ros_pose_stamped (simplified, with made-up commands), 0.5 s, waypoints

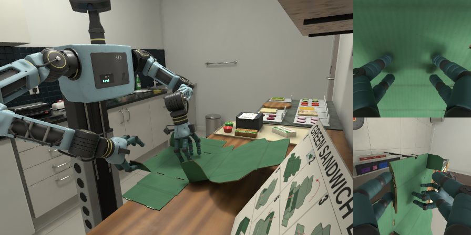R 342 -151 932, -2 86 -51, -8 51 86, 60, tips 19 -38 132, 19 38 131, -19 38 131, -19 -40 131. L 472 19 882, 25 0 -97, 0 100 0, 60, tips 19 38 131, 19 -38 131, -19 -38 131, -19 38 131. Base. Camera 860 -671 1247, -52 81 -25, 85 53 -6
right_pose: {position: {x: 0.3417, y: -0.1507, z: 0.9320}, orientation: {x: -0.039, y: 0.868, z: 0.495, w: 0.011}}
right_gripper: {position: 0.0603}
right_thumb: {thumb_x: 0.0190, thumb_y: -0.0383, thumb_z: 0.1316}
right_index: {index_x: 0.0186, index_y: 0.0381, index_z: 0.1310}
right_middle: {middle_x: -0.0186, middle_y: 0.0379, middle_z: 0.1313}
right_ring: {ring_x: -0.0186, ring_y: -0.0398, ring_z: 0.1311}
left_pose: {position: {x: 0.4719, y: 0.0193, z: 0.8823}, orientation: {x: -0.001, y: 0.992, z: 0.000, w: 0.127}}
left_gripper: {position: 0.0598}
left_thumb: {thumb_x: 0.0185, thumb_y: 0.0382, thumb_z: 0.1309}
left_index: {index_x: 0.0186, index_y: -0.0378, index_z: 0.1309}
left_middle: {middle_x: -0.0186, middle_y: -0.0377, middle_z: 0.1312}
left_ring: {ring_x: -0.0186, ring_y: 0.0378, ring_z: 0.1310}
base: {forward: 0.0000, left: 0.0000, turn_left: 0.000}

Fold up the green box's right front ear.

right_pose: {position: {x: 0.3425, y: -0.0929, z: 0.9408}, orientation: {x: -0.040, y: 0.867, z: 0.497, w: 0.010}}
right_gripper: {position: 0.0606}
right_thumb: {thumb_x: 0.0191, thumb_y: -0.0381, thumb_z: 0.1316}
right_index: {index_x: 0.0186, index_y: 0.0384, index_z: 0.1314}
right_middle: {middle_x: -0.0186, middle_y: 0.0381, middle_z: 0.1313}
right_ring: {ring_x: -0.0186, ring_y: -0.0357, ring_z: 0.1311}
left_pose: {position: {x: 0.4716, y: 0.0199, z: 0.8754}, orientation: {x: -0.001, y: 0.992, z: 0.000, w: 0.129}}
left_gripper: {position: 0.0652}
left_thumb: {thumb_x: 0.0185, thumb_y: 0.0388, thumb_z: 0.1312}
left_index: {index_x: 0.0186, index_y: -0.0427, index_z: 0.1313}
left_middle: {middle_x: -0.0186, middle_y: -0.0375, middle_z: 0.1310}
left_ring: {ring_x: -0.0186, ring_y: 0.0373, ring_z: 0.1310}
